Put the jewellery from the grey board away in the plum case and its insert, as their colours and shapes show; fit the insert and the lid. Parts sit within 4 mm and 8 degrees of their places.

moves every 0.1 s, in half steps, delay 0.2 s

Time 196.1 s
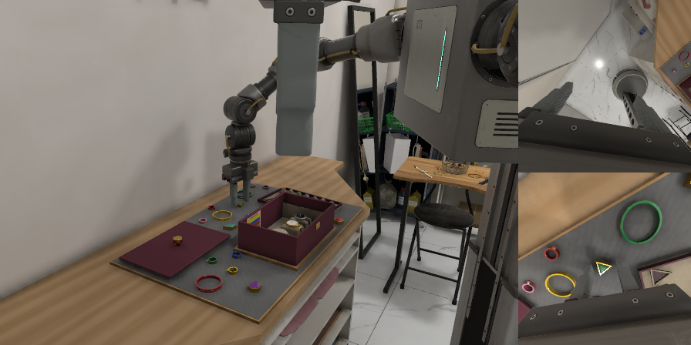C518 R489632564500600500570500572040e531522582 L508517326500600500504500600110e571435321

hold
R500500500500498500460
hold
R498500501500500500500
hold
R500498500
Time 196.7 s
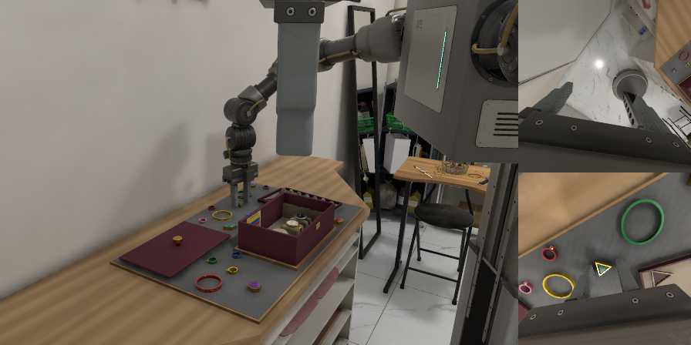C518 R489633564500600500569500572028e531523582 L508517326500600500504500600110e571435321

hold
hold
R500490500
R503480501
R513468506500498500500
R530466512500496500500e522470528
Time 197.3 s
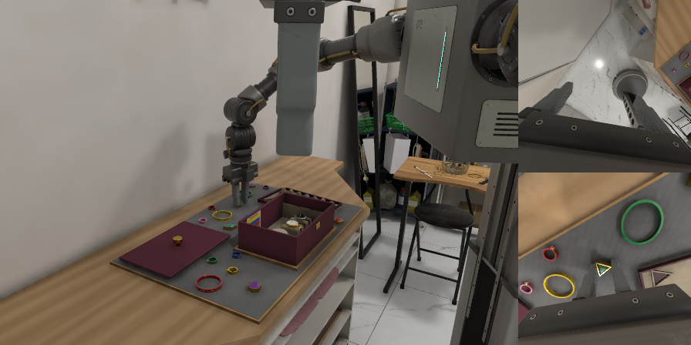C518 R489632564500600500570500572025e532522583 L508517326500600500504500600110e571435321

R561476524500492500500
R588490533500488500500
R599500539500486500500
R591500536497488499500
R565500524497492499500
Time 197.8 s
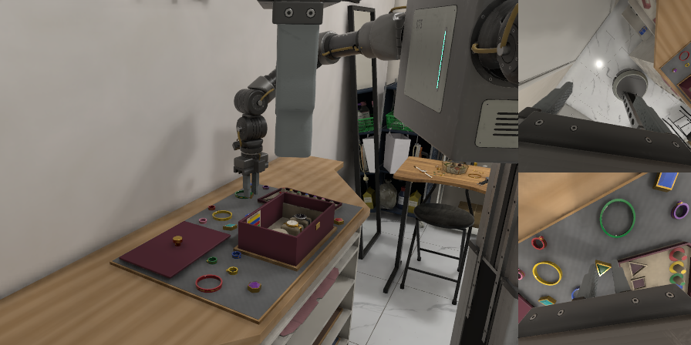C518 R500627568500600501566500575025e540517591 L508517326500600500504500600110e570435321

R535500514500496500500
R512500504
hold
hold
hold
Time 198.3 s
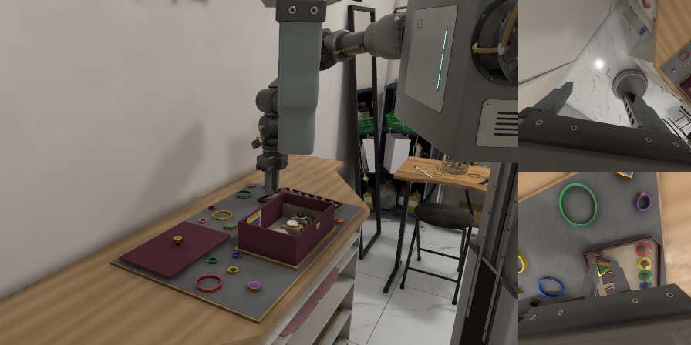C518 R514627574500600500561500579025e552515599 L508517326500600500504500600110e571435321

hold
R500510500
R500520500
R500520500
R500514500
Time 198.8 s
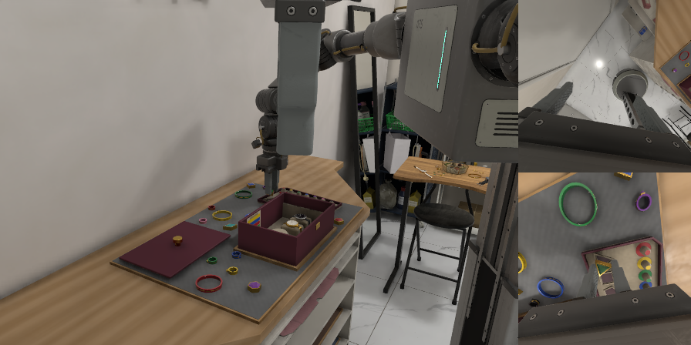C518 R514627574500600500561500579025e552516598 L508517326500600500504500600110e571435321

R500510500
R500510500
R500508500
R499506498
hold
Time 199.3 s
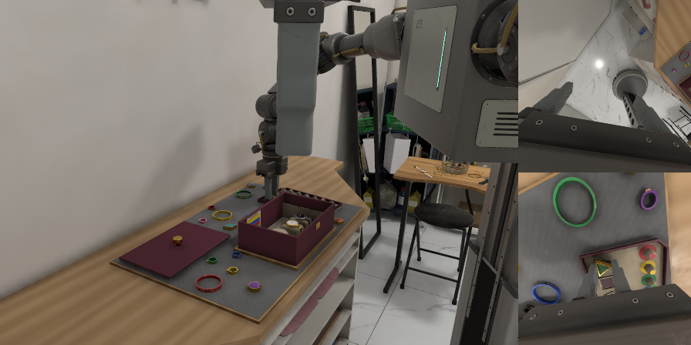C518 R514631574500600500561500579025e550518597 L508517326500600500504500600110e571435321

hold
hold
R501500502500500500514
hold
R500500500
hold
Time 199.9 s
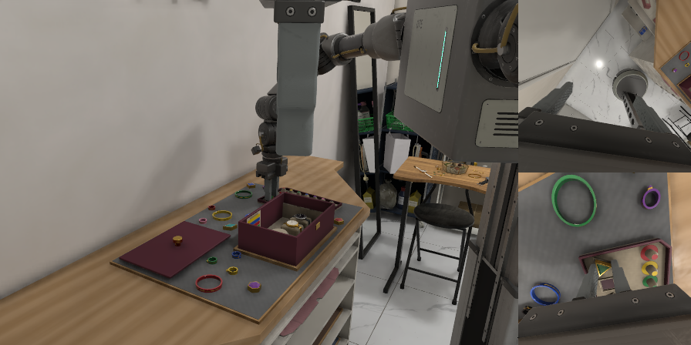C518 R514632574500600500561500579025e550519597 L508517326500600500504500600110e571435321

hold
hold
R500498500
R498488505500494500500
R493478515500486500500
R481468535500468500500e502474506
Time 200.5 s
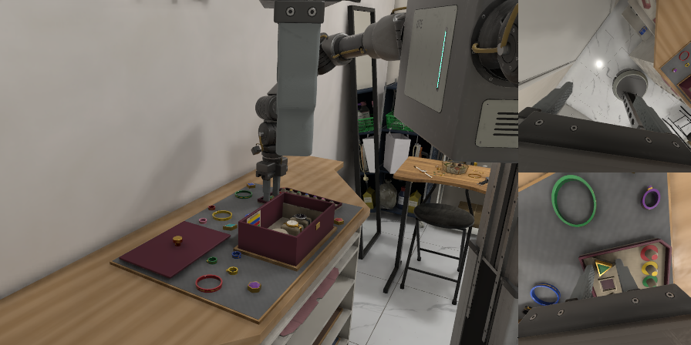C518 R514632574500600500561500579039e550519597 L508517326500600500504500600110e571435321

R473464558500446500500e498468505
R460474575500428500500e494478500
R458490585500420500500e490496495
R453498591500414500500e476506488
R455502590500414500500
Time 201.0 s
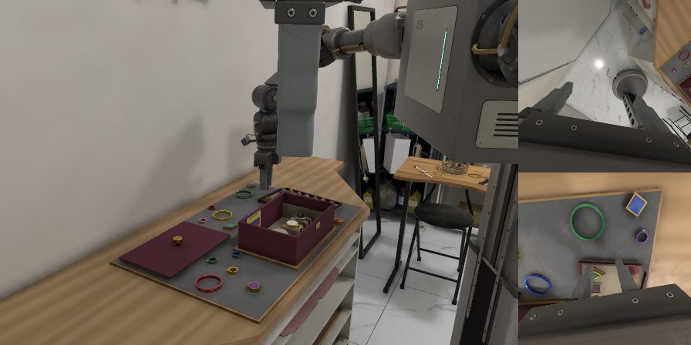C518 R508625584500600500530500595039e550513598 L508517326500600500504500600110e571436321

R458500576500426500500
R467500560503440501500e474514482
R479506536503462501500
R494514517500482500500
hold
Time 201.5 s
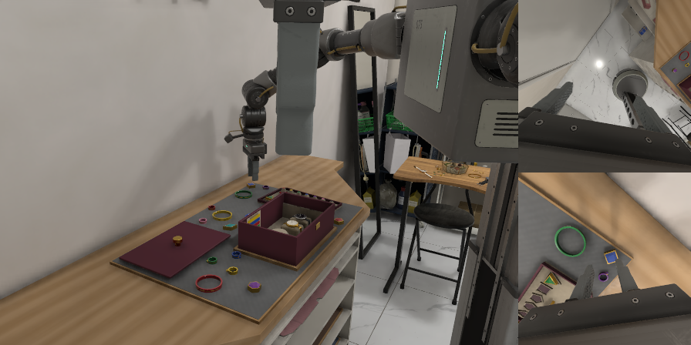C518 R497625604500600500466500594039e544515594 L508517326500600500504500600110e571435321

hold
hold
R500500500
hold
hold
R499506498
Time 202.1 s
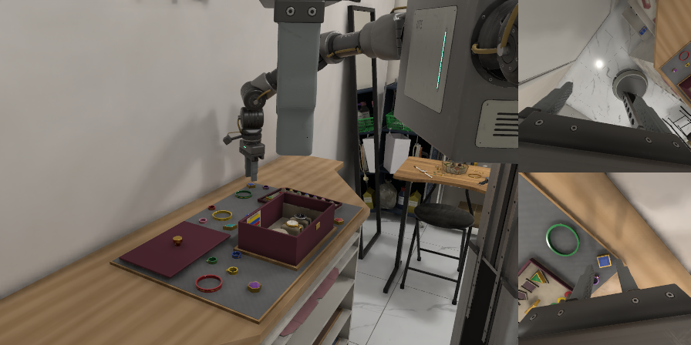C518 R496627606500600500458500591039e542517593 L508517326500600500504500600110e571435321

R499512498
R499522498
R500528500500502500500
R500526500
R501518502
R500508500
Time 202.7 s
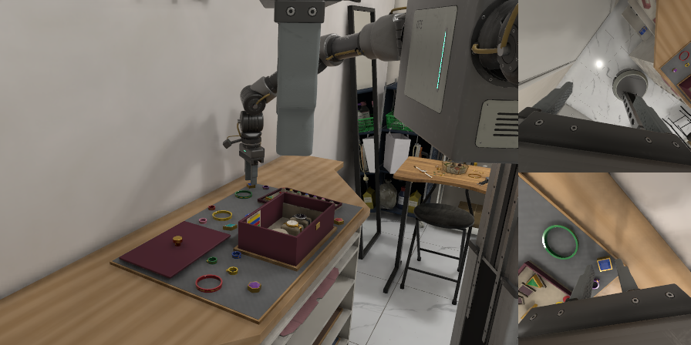C518 R496631606500600500459501591039e541520591 L508517326500600500504500600110e571435321

hold
hold
R500500500501500502461
R500500500
hold
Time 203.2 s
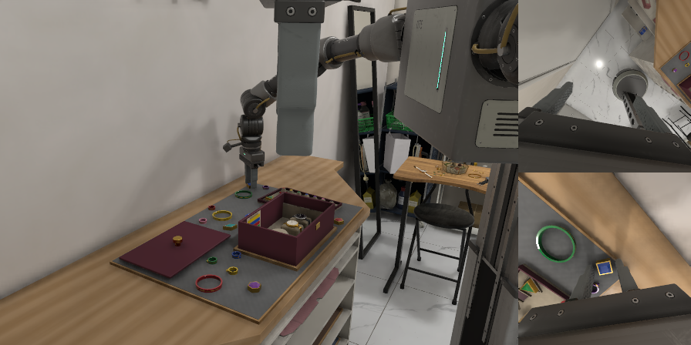C518 R496633606500600500459500591039e541522590 L508517326500600500504500600110e571435321

hold
R502498499
R504488494500504500500
R511476483500514500500
R527462458499534498500
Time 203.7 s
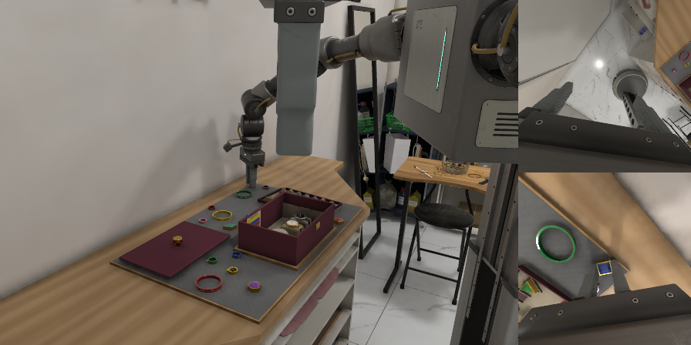C518 R497633606500600500459500591023e541522591 L508517326500600500504500600110e571435321

R544456432499552498500
R559466407500570500500
R566482393500580500500
R569496390499584498500
R568500393497584499500e518504508
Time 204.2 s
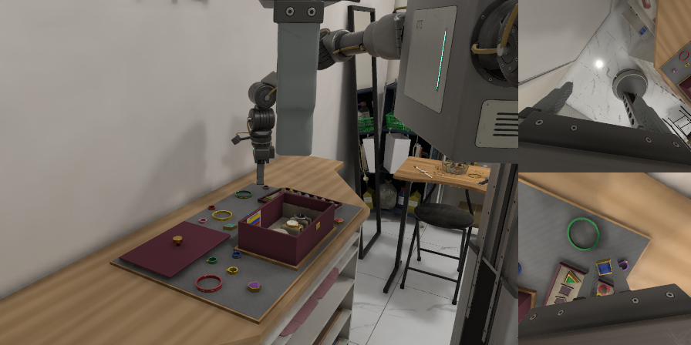C518 R508625588499600501506499600023e553515600 L508517326500600500504500600110e570435321

R559502407497574499500e510508503
R546502425499560498500e502510499
R530508454499536498500e499516496
R513514478500518500500e494510496
R504512494
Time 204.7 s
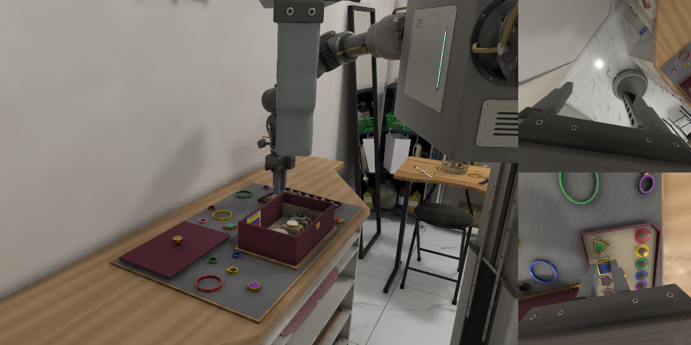C518 R520625568500600500557500582023e556517601 L508517326500600500504500600110e570435321

R501506497
hold
hold
hold
R500510500
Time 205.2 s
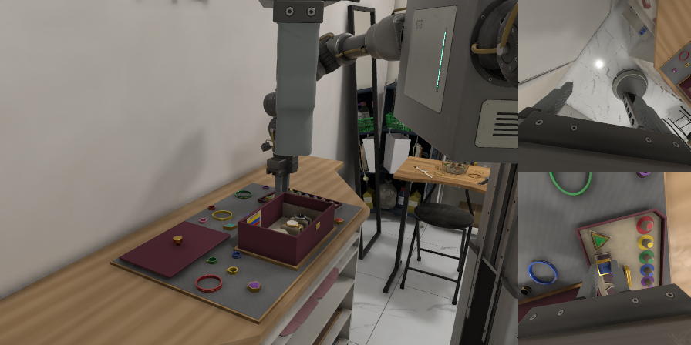C518 R522627566500600500561500579023e555518600 L508517326500600500504500600110e571435321

R498520501
R498522501
R500516500
R500510500
R500508500
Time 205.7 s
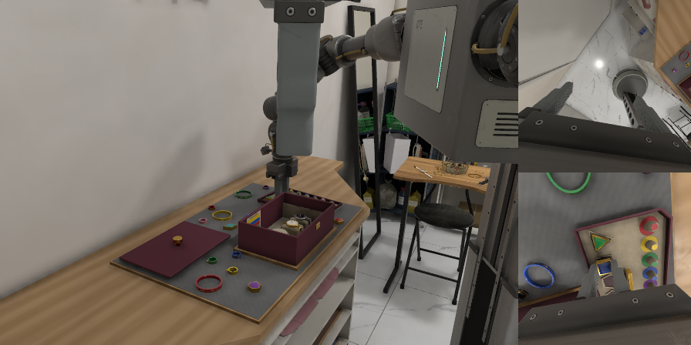C518 R521630566500600500561500579023e554520599 L508517326500600500504500600110e571435321

R500506500
R502506499
hold
hold
hold
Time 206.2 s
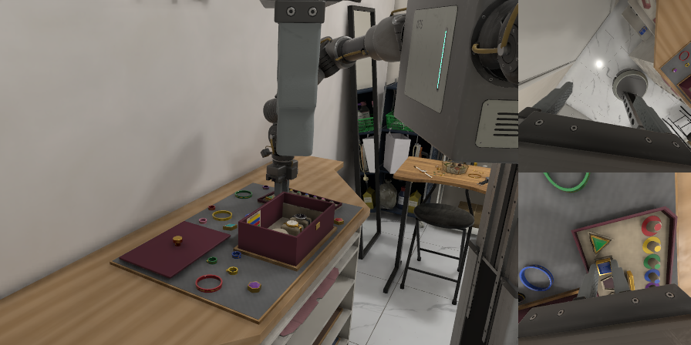C518 R521632566500600500561500579023e554521599 L508517326500600500504500600110e571435321

R500500500500500500510
hold
hold
hold
R500494500
R502484499
